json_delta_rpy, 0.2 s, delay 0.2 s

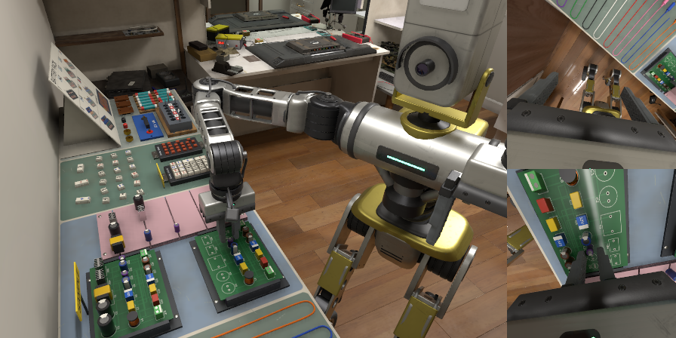R 336 -268 48, 0 0 -100, 91 -42 0, 20. L 361 180 327, 0 0 -100, 0 -100 0, 110. Base. Camera 742 162 639, -62 -54 -57, -66 75 0

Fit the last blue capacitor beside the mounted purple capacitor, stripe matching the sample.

{"right": {"position": {"x": 22.5, "y": -35.4, "z": 4.1}, "rotation": {"roll": 0.0, "pitch": -0.1, "yaw": 0.0}, "grip": 0.24}}
